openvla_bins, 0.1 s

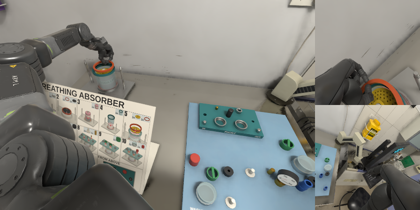R 537 87 9, 0 70 71, 66 -53 53, 96, tips 15 -12 123, 21 106 124, 4 106 125, -13 107 122, -28 104 102. L -266 -232 815, 1 67 74, -38 69 -62, 0, tips 18 -36 106, 19 -54 108, 6 -45 62, -10 -42 56, -22 -42 50. Base. Head 41 45. Camera 552, 0 -70 -71

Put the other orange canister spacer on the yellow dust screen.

128 128 128 128 128 128 255 128 128 128 128 128 128 128 128 128 128 128 128 128 128 128 127 129 129 128 128 128 1 128 128 128 128 128 128 128 128 128 128 128 128 128 128 128 128 128 128 128 128
